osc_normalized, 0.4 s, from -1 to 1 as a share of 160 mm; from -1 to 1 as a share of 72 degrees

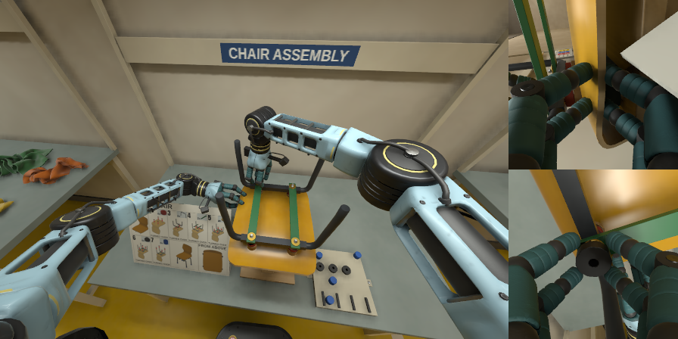R 546 25 1060, 0 0 -100, -93 36 0, 21, tips 18 -18 131, 19 18 131, -19 18 131, -19 -18 131. L 511 87 979, -11 -98 -17, 10 16 -98, 1, tips 19 10 130, 19 -7 130, -19 -6 130, -19 11 130. Base. Camera 137 8 1503, 72 6 -70, 8 -100 0

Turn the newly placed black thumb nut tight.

[0.002, -0.001, -0.001, 0.001, -0.006, 0.560, 0.80, -0.001, 0.031, 0.000, 0.000, -0.045, 0.001, 0.000, -0.049, -0.003, 0.000, 0.039, 0.002, 0.000, 0.000, 0.000, 0.000, 0.000, 0.000, 1.00, 0.000, 0.000, 0.000, 0.000, 0.000, 0.000, 0.000, 0.000, 0.000, 0.000, 0.000, 0.000, 0.000, 0.000, 0.000]
